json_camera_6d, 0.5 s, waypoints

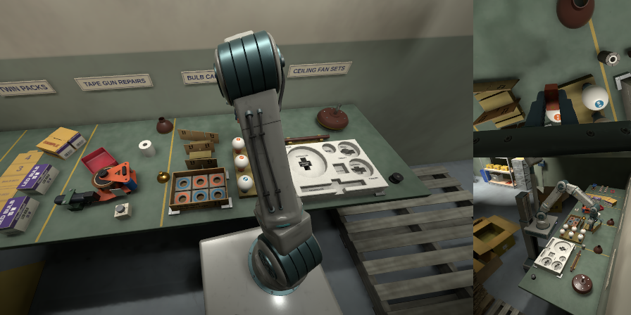R 16 -173 778, -2 62 78, 98 15 -9, 18. Base. Camera 668, 0 -62 -79
{"arm": {"position": [0.016, -0.173, 0.778], "rotation": [0.173, -0.771, 0.613, 0.985, 0.146, -0.094], "gripper": 0.018}, "base": [0.000, 0.000, 0.000]}

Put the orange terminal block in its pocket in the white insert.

{"arm": {"position": [0.203, -0.110, 0.742], "rotation": [0.050, -0.786, 0.617, 0.999, 0.046, -0.022], "gripper": 0.016}, "base": [0.000, 0.000, 0.000]}
